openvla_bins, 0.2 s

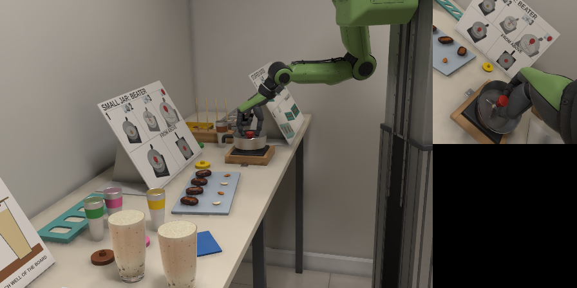R 113 -40 1593, 4 96 28, -99 0 14, 20, tips 16 22 125, 16 69 126, 6 44 73, -10 41 65. Base. Camera 510, -5 -96 -28

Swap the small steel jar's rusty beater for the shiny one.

128 128 128 128 128 128 34 117 133 128 138 123 128 128 128 128 128 128 128 128 128 128
